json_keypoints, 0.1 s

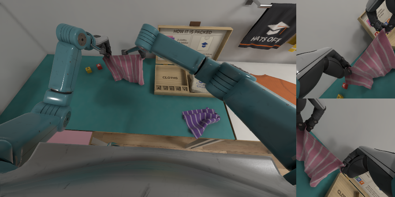R 596 60 1023, 17 2 -99, 98 14 17, 0, tips 15 43 122, 20 55 124, 4 54 123. L 596 242 1024, 17 -2 -98, -98 14 -17, 0, tips 16 -38 125, 23 -50 126, 3 -47 125. Base. Head 3 60. Camera 112 4 1418, 50 3 -87, 6 -100 0
{"right": {"points": [576.0, 56.8, 1141.5, 586.6, 58.3, 1021.5, 606.1, 61.1, 1025.0], "thumb": [15.1, 42.5, 121.8], "index": [20.4, 54.7, 124.1], "middle": [4.2, 53.9, 123.0]}, "left": {"points": [575.7, 244.7, 1142.4, 586.7, 243.3, 1022.5, 606.2, 240.6, 1026.0], "thumb": [15.5, -37.5, 125.0], "index": [22.5, -49.9, 125.6], "middle": [3.4, -47.1, 124.6]}, "base": [0.0, 0.0, 0.000], "head": [0.056, 1.048]}

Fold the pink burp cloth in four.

{"right": {"points": [560.2, 57.2, 1131.2, 570.6, 58.7, 1011.2, 590.1, 61.5, 1014.6], "thumb": [16.4, 50.1, 118.9], "index": [20.0, 47.8, 121.1], "middle": [4.2, 54.6, 123.4]}, "left": {"points": [560.5, 245.0, 1131.6, 571.3, 243.6, 1011.7, 590.8, 240.8, 1015.1], "thumb": [17.3, -56.5, 117.4], "index": [19.6, -36.4, 119.6], "middle": [4.1, -43.6, 122.7]}, "base": [0.0, -0.1, 0.000]}
